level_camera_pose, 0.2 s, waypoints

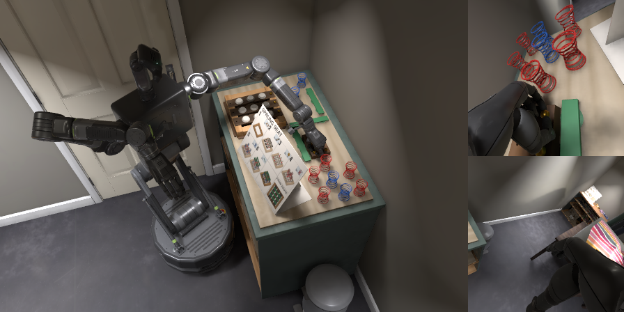R -306 1144 782, 0 100 0, 66 0 -75, 96, tips 15 -12 123, 21 106 124, 4 106 125, -13 107 122, -28 104 102. L 279 1571 1218, 0 100 0, -68 0 73, 3, tips 18 -35 105, 19 -62 107, 7 -44 70, -10 -40 62, -21 -39 56. Base. Camera 1607, -6 79 61, 100 8 0
R423786445500600500566500425096t500500500i500500500m500500500r500500500l500500500 L570893554500600500432500573003t500500500i500500500m500500500r500500500l500500500 B500500500

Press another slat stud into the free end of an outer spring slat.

R423786446 L570892554500600500432500573000t501492497i502510496m500500497r500500497l500500499
